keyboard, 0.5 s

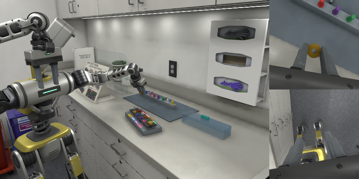R -314 204 740, 0 100 0, -63 0 -77, 47. L 36 492 1457, 30 89 33, 74 1 -68, 26. Base. Camera 610, -1 31 95, 100 4 0

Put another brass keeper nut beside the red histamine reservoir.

L> a42 s108 q7 x26
